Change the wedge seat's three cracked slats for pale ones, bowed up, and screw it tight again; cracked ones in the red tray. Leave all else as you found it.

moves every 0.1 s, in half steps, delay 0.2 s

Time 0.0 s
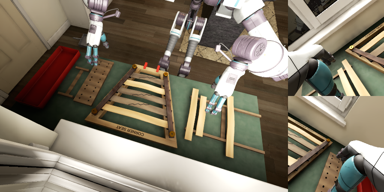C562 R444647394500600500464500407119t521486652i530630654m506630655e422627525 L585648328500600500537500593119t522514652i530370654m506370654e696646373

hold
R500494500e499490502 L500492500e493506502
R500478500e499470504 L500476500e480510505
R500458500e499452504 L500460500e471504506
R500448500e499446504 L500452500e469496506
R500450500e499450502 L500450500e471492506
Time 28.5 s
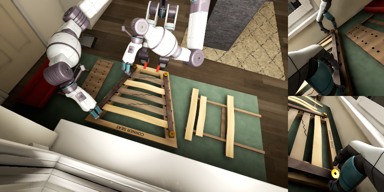C562 R438677322500600500570500428046t522525653i533591655m509591655e403634449 L482677395500600500536500593050t528480654i534410654m509409654e591680424

L530500482t489495499
L531500494t489501500
L530500504t490506500
L525502515t493508501
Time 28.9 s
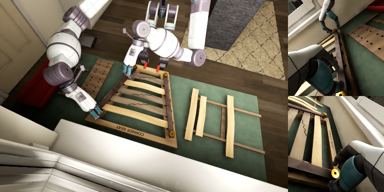C562 R438677322500600500570500428046t522525653i533591655m509591655e403634449 L485676390500600500535500594036t526466652i534410654m509409654e594680423

L519502522t496510501
L507500527t500509501
L499500527t502508501
L489500524t504506501
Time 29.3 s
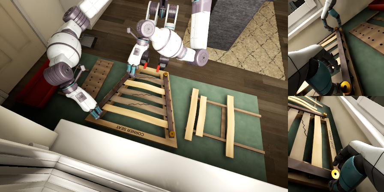C562 R438677322500600500570500428046t522525653i533591655m509591655e403634449 L490676393500600500535500594040t516470652i534410654m509409654e598681425

L481500522t506504501e482500497
L483498514t507501501
Lt507498500
Lt505496500
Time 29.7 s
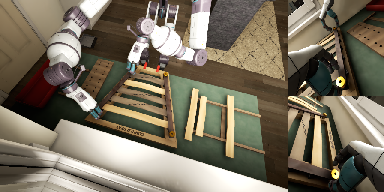C562 R438677322500600500570500428046t522525653i533591655m509591655e403634449 L489676398500600500536500593050t516480653i534410654m509409654e597682426

Lt504495500
L499500498t504494500
L488500499t503493500
L478500498t503492499
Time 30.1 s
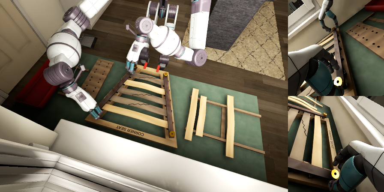C562 R438677322500600500570500428046t522525653i533591655m509591655e403634449 L488676398500600500536500593050t521480654i534410654m509409654e596681426

L474500490t502491499
L474500482t502490499
L482500474t500489499
L492500471t498488498
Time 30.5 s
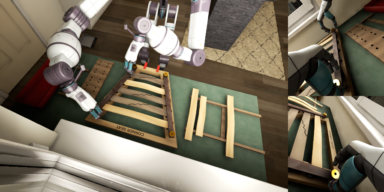C562 R438677322500600500570500428046t522525653i533591655m509591655e403634449 L485676398500600500536500593050t524480654i534410654m509409654e593681425

L503500468t496490498
L511500470t494494499
L522500475t492496499
L527500485t491501500
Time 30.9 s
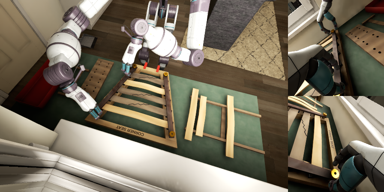C562 R438677322500600500570500428046t522525653i533591655m509591655e403634449 L482676394500600500535500594041t528471653i534410654m509409654e590680424

L530500496t493504501
L527500506t495507501
L523502515t497508501
L517502521t499510501e519502506
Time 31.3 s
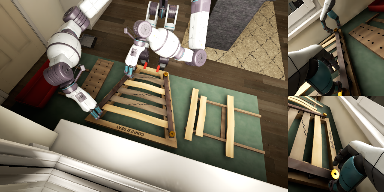C562 R438677322500600500570500428046t522525653i533591655m509591655e403634449 L486676390500600500535500594036t520466652i534410654m509409654e595680424

L507500527t501510501e510502503
L498500529t503510501
L488500526t505508501
L479500521t507505501
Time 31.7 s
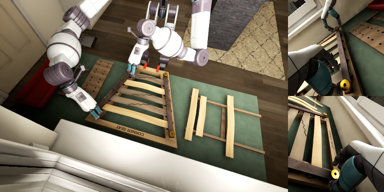C562 R438677322500600500570500428046t522525653i533591655m509591655e403634449 L490676394500600500535500593042t516472652i534410654m509409654e599680425

L473500513t507501501
L469500506t507498501
L473498494t505495500
L475498485t503493500
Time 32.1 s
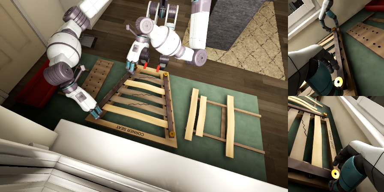C562 R438677322500600500570500428046t522525653i533591655m509591655e403634449 L487676398500600500536500593052t520482653i534410654m509409654e595681426

L484500477t501492500
L492500471t499490499
L503500470t497489499
L511500470t494490499
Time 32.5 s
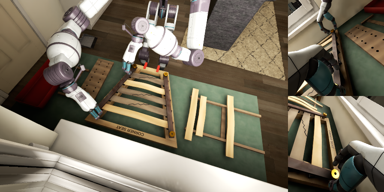C562 R438677322500600500570500428046t522525653i533591655m509591655e403634449 L482676396500600500536500593052t526482654i534410654m509409654e590681424

L521500477t492493499
L530502482t488495499e533494495
L533502495t488500499
L530500504t492505500
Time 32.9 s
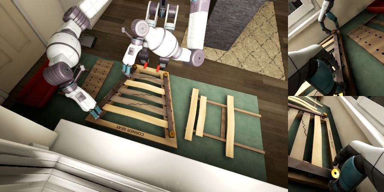C562 R438677322500600500570500428046t522525653i533591655m509591655e403634449 L483676391500600500535500594039t529469653i534410654m509409654e591680423

L523500515t496507500
L517500521t499507501
L507502527t501507501
L500500527t503506501
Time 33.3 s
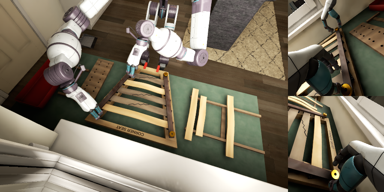C562 R438677322500600500570500428046t522525653i533591655m509591655e403634449 L489676391500600500535500594039t516469652i534410654m509409654e598680424

L488500526t505504501
L479500521t505502501
L474500511t506499500
L472500502t505497500
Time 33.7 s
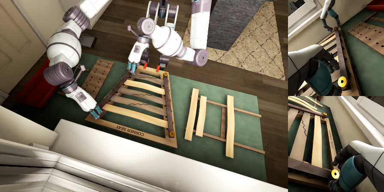C562 R438677322500600500570500428046t522525653i533591655m509591655e403634449 L490676397500600500536500593048t516478653i534410654m509409654e597681426

L473500492t504495500
L476502483t503493500
L482502474t501492499e491490487
L491500474t498492499
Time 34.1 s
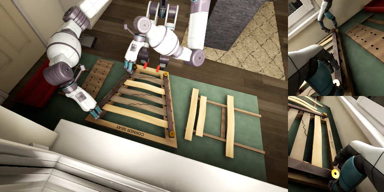C562 R438677322500600500570500428046t522525653i533591655m509591655e403634449 L484676398500600500536500593051t523481654i534410654m509409654e592682425

L495500503t496492499
L498500535t494495499
L523500542t494498500
L550500527t495500500
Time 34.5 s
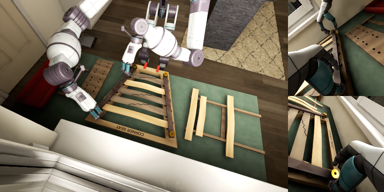C562 R438677322500600500570500428046t522525653i533591655m509591655e403634449 L481676396500600500535500594043t526473653i534410654m509409654e590680424

L547500509t499503500
Lt500503500
Lt501503500
hold
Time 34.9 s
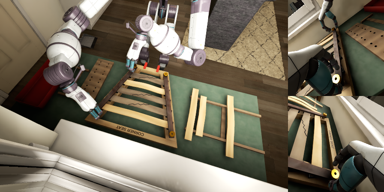C562 R438677322500600500570500428046t522525653i533591655m509591655e403634449 L489676402500600500535500594041t520471653i534410654m509409654e596683427

L500500500
L502500501
hold
L502500501
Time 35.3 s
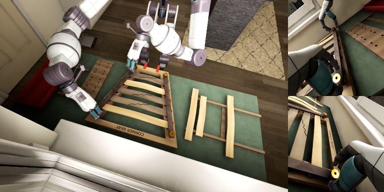C562 R438677322500600500570500428046t522525653i533591655m509591655e403634449 L489676402500600500536500593044t521474653i534410654m509409654e596683427

hold
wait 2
L501502502t501497500i500503500m500503500
R500498500t500502500i500498500m500498500 Lt501496500i500505500m500505500
R500488500t500505500i500495500m500495500 L501504502t501496500m500505500
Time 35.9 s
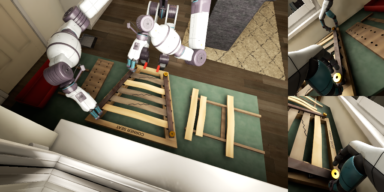C562 R438677322500600500570500428046t522525653i533591655m509591655e403634449 L489676402500600500535500594044t521474653i534410654m509409654e596683427

R500474500 L501502502t500497500i500505500m500505500e505496497
R500466500t500501500i500499500m500499500 Lt500497500i500505500m500505500
R500466500t500507499i500496499m499497499 Lt500497500i500505500m500505500
R500468500t499500500i500499500m500499500 Lt500497500i500505500m500505500
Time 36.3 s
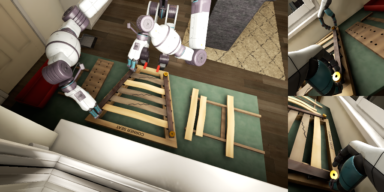C562 R438674322500600500570500428037t522529653i533587655m509587655e402633449 L489676402500600500535500594034t521470653i534416654m509415654e597683427

R500470500t500503500i500498500m500498500 Lt500497500i500502500m500505500
R500480500t501512497i500494499m500493498 Lt500497500i499499500m500505500
Rt500499500i501500500m500500501 Lt500496500m500505500
Rm500501501 Lt500496500m500500499
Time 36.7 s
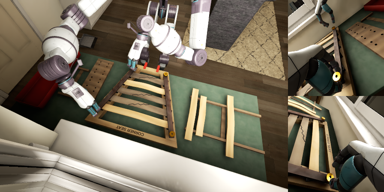C562 R438667322500600500570500428033t522532653i533585654m509585654e402630448 L489676402500600500535500594026t522467653i534419655m509421655e597682427

Ri500504501m500504501 Lt500496500m500500499
Lt500497499i500503499m500504498
L500496500t501488496i499508498m500510497
L500494500t501482494i499510497m499512496
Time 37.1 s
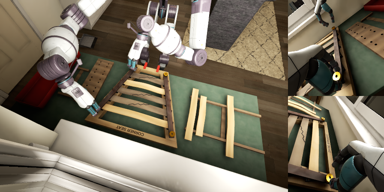C562 R438667322500600500570500428034t521531653i534585655m509585654e402630448 L489676402500600500535500593023t522463653i533418655m509422654e597682427

L499492502t501481495i499510498m499512496
L499492502t502479493i499510497m499512495
Lt502477492i498512496m500513494
Lt502478493i498511497m500512495
Lt501484495i499508498m500510496
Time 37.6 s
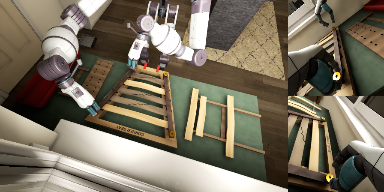C562 R438667322500600500570500428034t521531653i534586655m509585654e402630448 L489676402500600500535500593019t522462653i534420654m508424655e596682427

hold
hold
R500500500
L498500499
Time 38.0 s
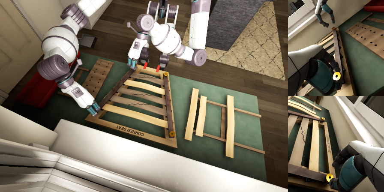C562 R438667322500600500570500428034t521531653i534586655m509585654e402630448 L489675402500600500535500593019t522462652i534420654m509424654e596682427

hold
hold
hold
L494488498
L484478497500502500500
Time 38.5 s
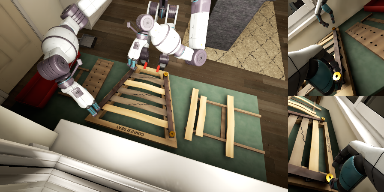C562 R438667322500600500570500428034t521531653i534586655m509585654e402630448 L489675402500600500535500594019t522462652i534420654m509424654e596682427

L460480495500508500500t502482495
L436490492500512500500t501483495m499509496e455482477
L422498490500514500500e458464459
L419500491500516500500t501480494i498509497m499511496e467444441
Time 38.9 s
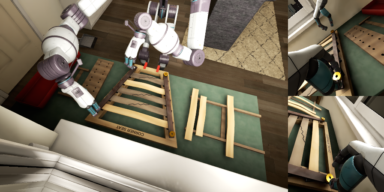C562 R438667322500600500570500428034t521531653i534586655m509585654e402630448 L484672402500600500539500592019t522462653i534420654m509424654e592681425

L420504489499516502500t502478493i498511497m499512495e475434435
L424512489499514502500t502475491i498512496m499513494e480434440
L440532491499510502500e488464469
L460550495501508502500e497496497
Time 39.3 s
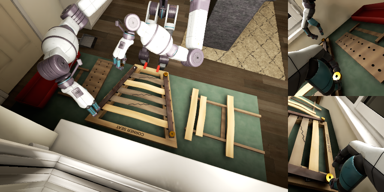C562 R438667322500600500570500428034t521531653i534586655m509585654e402630448 L467673400501600500548500588019t522462652i534421654m508424654e584671414

L480562498t502476492m500512495
L494564500
L499564502
L500556500t501481494i498509497m500509496
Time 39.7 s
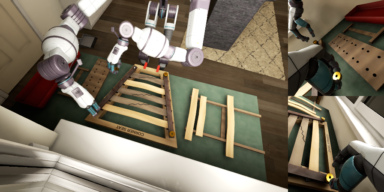C562 R438667322500600500570500428034t521531653i534586655m509585654e402630448 L460683399501600500552499585019t522462652i534420654m508425654e581667411

L500538500t500494498i499503499m500503498
L502518499t500501500i500499500m499500500
hold
Li500499500m500499500
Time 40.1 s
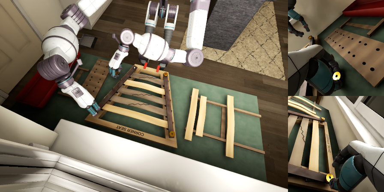C562 R438667322500600500570500428034t521531653i534586655m509585654e402630448 L460693399500600500552500585020t522463652i533420654m509424654e584672415

L500502500t500501500i500499500
L500498500t500502500i500497500m500497500e502494494
L500472500t500506500i500494500m500491500e496486486
L500442500t499506500i500494500m501490500e487478480
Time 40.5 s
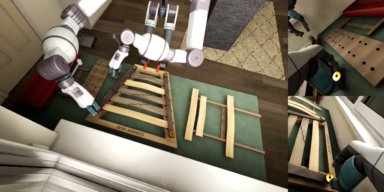C562 R438667322500600500570500428034t521531653i534586655m509585654e402630448 L460693399500600500552500585024t522465653i534418654m508422654e585672415

L498412499i500497500m501494500e476468474
L502398499e475456466
L522398490500492500500t500503501i500498500m500497500e495428444
L545416480500480500500e524408432
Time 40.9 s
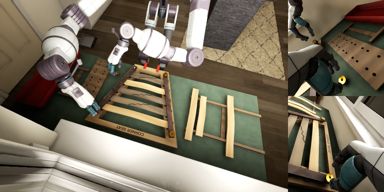C562 R438667322500600500570500428034t521531653i534586655m509585654e402630448 L460680399500600500552500585037t521470653i534412654m509413654e582668412

L570448468500470500500i500499500m500498500e545432453
R502496501 L586480460501464498500e553476484
R506476508 L593500458501460498500e555504503
R515454521500498500500 L593500458501460498500e556508508
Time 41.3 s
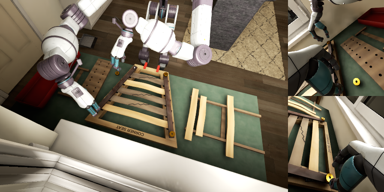C562 R438667322500600500570500428034t521531653i534586655m509585654e402630448 L470665394499600500539500592042t521473653i534411654m509411654e586653401

R533458551500496500500 L593502460501460498500e554506509
R552482579502494501500 L593502458501460498500e556502508
R560502594502492501500 L593502458501460498500e567470490
R564504597501492498500 L592500456499460498500e579428471
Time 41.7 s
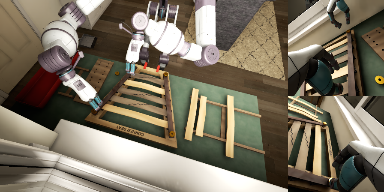C562 R443660329499600499571500430034t521531653i533586655m509585654e399628451 L489665386499600500512500599042t521473654i534411654m509411654e597655402

R565508598501492498500 L594500456499460498500e583404464
R565506598502492499500e469510551 L593500458500460500500e581404471
R564506597502492499500e474508547 L593498458500460500500e576412482
R564506597503492497500e477508545 L591498458500462500500e569420491
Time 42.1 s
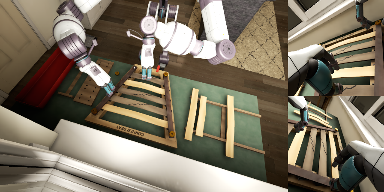C562 R456661349499600499575500433035t521531653i533586655m509585654e391632463 L508666377500600500484500599042t521473654i534411654m509411654e613643398

R564506595503492497500e480508542 L591498458501462498500e563428497
R564508595502492499500 L591500458502460499500e560436501
R564506595502492499500 L591498458501460498500e557438504
R565508598502492499500 L591500458501462498500e554448509
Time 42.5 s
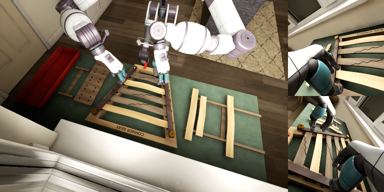C562 R469662369499600499578500437035t521531653i533586655m509585654e386634472 L527665368500600499457500590041t521473654i534411654m509411654e628627396

R564504597501492498500 L591498458500462500500e551454512
R564510597502492499500 L591500460500460500500e550458514
R558526587502492499500 L591498460501460498500e546460515
R548542572502494501500 L591498458501462498500e541464516
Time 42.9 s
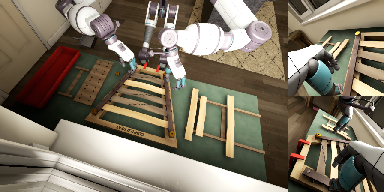C562 R482663389500600499581500442035t521531653i533586655m509585654e383635480 L546666359499600500434500575041t521473654i534411654m509411654e640616398

R531556544 L591500458501462498500e543470518
R515556521502498499500 L591502458500462500500e537468517
R503536505501498498500 L591508460500462500500e532452513
L586522462501464498500e526444510
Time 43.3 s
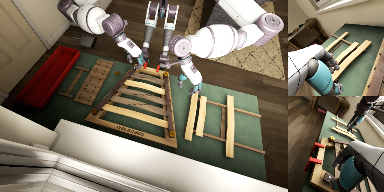C562 R490672402499600500583501444035t521531653i533586655m509585654e382639485 L565665351500600500416500554041t521473654i534411654m509411654e649608401

L565544471499472498500e513454504
R500500500 L541568481498482499500e504484501
L519576491500492500500e496512499
L507564496e494522498
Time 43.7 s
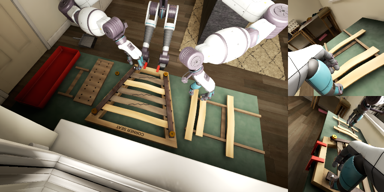C562 R490675402500600500583500445035t521531653i533586655m509585654e383641486 L580672344500600500406500533041t521473654i534411654m509411654e654599404

L500536500
hold
L498498501
hold
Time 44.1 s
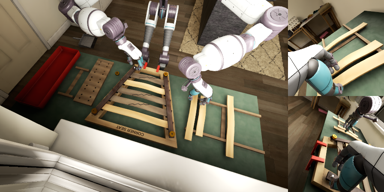C562 R490675402500600500583500445035t521531653i533586655m509585654e383641486 L582683343500600500405500531041t521473654i534411654m509411654e654602403

hold
hold
R498512499
R498526501 L500500500
R497532503
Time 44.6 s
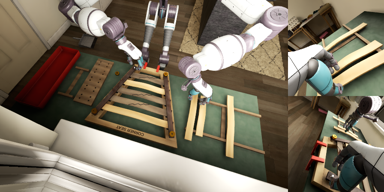C562 R490675402500600500583500445035t521531653i533586655m509585654e383641486 L582683343500600500405500531041t521473654i534411654m509411654e653602403

R497530503t500501500i500498500m500498500
R498520501t500505500i500494500m500495500
R500512500
R500504500i500494500m500495500
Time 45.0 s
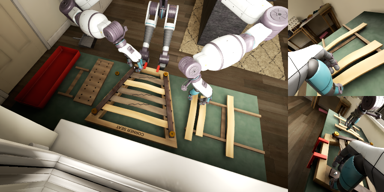C562 R490681402500600500583500445033t521531653i533585655m509585654e383643488 L582683343500600500405500531041t521473654i534411654m509411654e653602403

Rt500503500i500494500m500495500
Rt500498500i500499500m500495500
Rt500503499i500497499m500498499
Rt501514496i499492497m499494497
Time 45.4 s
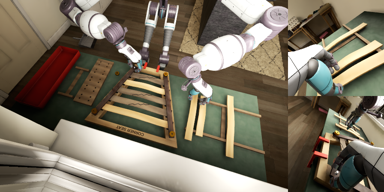C562 R490682402500600500583500445024t521534653i534578655m509579655e383643489 L582683343500600500405500531041t521473654i534411654m509411654e653602403

Rt502525493i498487496m499490495
R500496500t503528491i498486495m499488494
R500490500502500499500i498485495m499487495
R498482499505500497500
R499478498506500495500
R499476498506500495500
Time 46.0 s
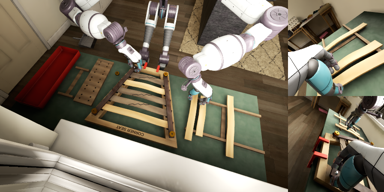C562 R490681402500600500583500445020t521537652i534577654m509578654e383643489 L582683343500600500405500531041t521473654i534411654m509411654e653602403

R499478498505500497500
R499486498
R501494498502500499500
R500500500
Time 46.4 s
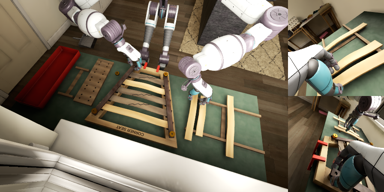C562 R490677402503600504583500445020t521537653i534577654m508578654e383641487 L582683343500600500405500531041t521473654i534411654m509411654e653602403

hold
R498500501
R487500509500496500500
R472500517500490500500
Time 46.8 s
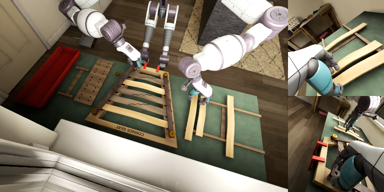C562 R490676402504600505583500445020t521537653i534577654m508578654e383641487 L582683343500600500405500531041t521473654i534411654m509411654e653602403

R448500529500482500500
R427500537500476500500
R409500542500470500500
R399500542500466500500
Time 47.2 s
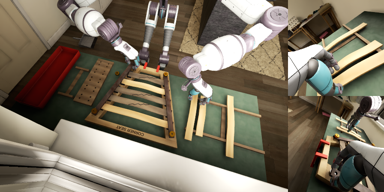C562 R484676405503600505587500451020t521537653i534577654m508577654e380639492 L582683343500600500405500531041t521473654i534411654m509411654e654602403

R394500536502466501500
R392500529502466501500e475456549
R391502525501466502500e480460540
R389504518499466502500e485466531
